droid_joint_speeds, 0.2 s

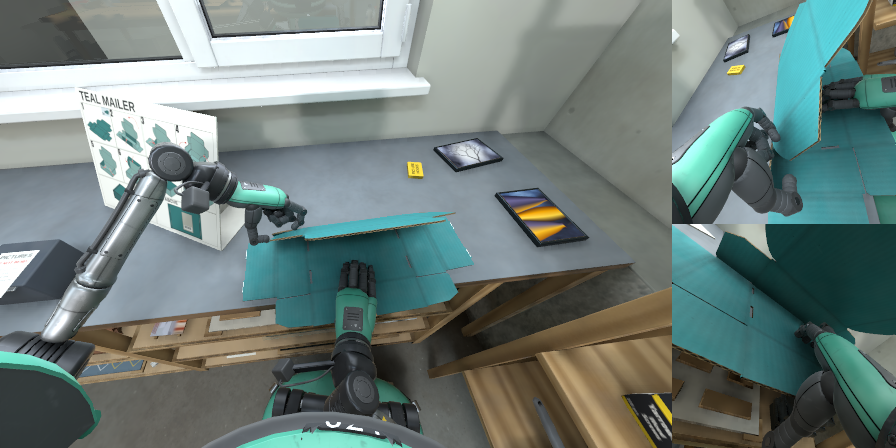R joints -8 18 -59 124 -61 -69 64, 325 8 743, 42 -2 -91, 91 1 42, 96, tips 15 -36 106, 21 130 107, 4 131 108, -13 131 105, -31 125 83. L joints 21 41 -9 123 75 -89 -12, 403 154 874, -21 -15 -97, -58 82 0, 29, tips 16 -17 107, 16 -78 108, 7 -44 75, -10 -40 66, -22 -39 60. Torso joints 211. Base. Head 6 43. Camera 151 9 1252, 61 8 -79, 10 -99 -2

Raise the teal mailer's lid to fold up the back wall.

[0.00, 0.00, 0.00, 0.00, 0.00, 0.00, 0.00, 0.00, -0.005, -0.005, -0.004, 0.000, 0.000, 0.000, 0.000, 0.000, 0.000, 0.000, 0.000, 0.000, 0.000, 0.000, 0.000, 0.38, -0.02, 0.00, -0.25, -0.03, -0.08, 0.27, 0.70, 0.000, 0.000, 0.000, 0.000, 0.000, 0.000, 0.000, 0.000, 0.000, 0.000, 0.000, 0.000, 0.000, 0.000, 0.000, 0.000, 0.000, 0.000, 0.00, 0.00, 0.00]
